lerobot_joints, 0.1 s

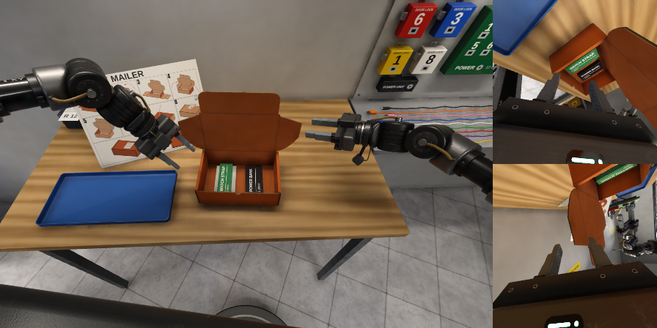R joints 58 40 -71 80 -24 24 57, 653 -124 207, 33 90 -28, -94 35 4, 51. L joints 85 51 -98 100 -53 11 9, 530 242 168, 6 -50 -86, 73 -56 38, 55. Torso joints 859. Base. Head 7 53. Camera 124 9 697, 60 7 -79, 12 -99 0
{"right_j1.pos": 58.2, "right_j2.pos": 39.5, "right_j3.pos": -70.9, "right_j4.pos": 79.6, "right_j5.pos": -24.3, "right_j6.pos": 24.0, "right_j7.pos": 57.1, "right_grip.pos": 46, "left_j1.pos": 84.6, "left_j2.pos": 50.5, "left_j3.pos": -97.8, "left_j4.pos": 100.5, "left_j5.pos": -53.3, "left_j6.pos": 11.0, "left_j7.pos": 9.1, "left_grip.pos": 50, "t1.pos": 859.3, "forward.pos": 0.0, "left.pos": 0.0, "turn_left.pos": 0.0, "pan.pos": 7.0, "tilt.pos": 52.6}

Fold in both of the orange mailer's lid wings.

{"right_j1.pos": 58.1, "right_j2.pos": 39.4, "right_j3.pos": -70.9, "right_j4.pos": 78.9, "right_j5.pos": -24.3, "right_j6.pos": 24.9, "right_j7.pos": 57.0, "right_grip.pos": 46, "left_j1.pos": 82.4, "left_j2.pos": 53.9, "left_j3.pos": -95.4, "left_j4.pos": 98.6, "left_j5.pos": -50.6, "left_j6.pos": 15.8, "left_j7.pos": 12.7, "left_grip.pos": 50, "t1.pos": 859.3, "forward.pos": 0.0, "left.pos": 0.0, "turn_left.pos": 0.0, "pan.pos": 6.9, "tilt.pos": 52.6}
